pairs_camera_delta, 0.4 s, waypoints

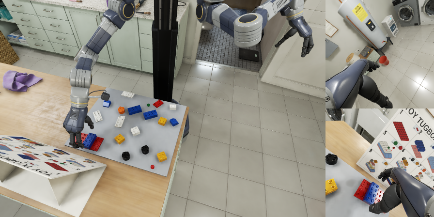R -314 112 731, -2 65 76, -25 73 -64, 77, tips 15 0 125, 24 92 126, 6 92 126, -9 41 66, -21 39 60. L 594 -275 830, -2 65 76, -76 -50 41, 96, tips 15 12 123, 21 -106 124, 4 -106 125, -13 -107 122, -28 -104 102. Base. Camera 702, 2 -65 -76

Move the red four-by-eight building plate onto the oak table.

R: position x=+1 y=+20 z=+24 rotation rx=+0.1 ry=-0.4 rz=-0.4 grip=-1 thumb thumb_x=+0 thumb_y=+0 thumb_z=+0 index index_x=+0 index_y=+0 index_z=+0 middle middle_x=+0 middle_y=+0 middle_z=+0 little little_x=+0 little_y=+0 little_z=-1 | L: position x=+0 y=+0 z=+0 | base forward=+0 left=+0 turn_left=+0.0
